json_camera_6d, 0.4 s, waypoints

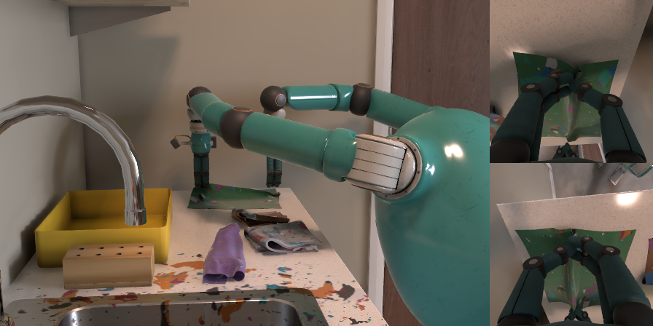R 78 54 1692, 1 97 23, 6 23 -97, 0, tips 0 -1 141, 12 3 144, -12 2 144. L -119 57 1682, 1 97 23, -5 -23 97, 0, tips 0 5 143, 12 -5 145, -12 -6 145. Base. Camera 412, -1 -98 -18
{"right": {"position": [0.078, 0.054, 1.692], "rotation": [0.998, -0.019, 0.056, 0.059, 0.230, -0.971], "gripper": 0.000, "thumb": [0.000, -0.001, 0.141], "index": [0.012, 0.003, 0.144], "middle": [-0.012, 0.002, 0.144]}, "left": {"position": [-0.119, 0.057, 1.682], "rotation": [-0.999, 0.017, -0.046, -0.049, -0.234, 0.971], "gripper": 0.000, "thumb": [0.000, 0.005, 0.143], "index": [0.012, -0.005, 0.145], "middle": [-0.012, -0.006, 0.145]}, "base": [0.000, 0.000, 0.000]}

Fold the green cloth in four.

{"right": {"position": [0.075, 0.055, 1.691], "rotation": [0.998, -0.017, 0.056, 0.059, 0.206, -0.977], "gripper": 0.040, "thumb": [0.000, -0.030, 0.145], "index": [0.012, 0.029, 0.147], "middle": [-0.012, 0.026, 0.147]}, "left": {"position": [-0.119, 0.057, 1.682], "rotation": [-0.999, 0.018, -0.046, -0.049, -0.234, 0.971], "gripper": 0.001, "thumb": [0.000, -0.005, 0.138], "index": [0.012, 0.002, 0.141], "middle": [-0.012, 0.002, 0.141]}, "base": [0.000, 0.000, 0.000]}
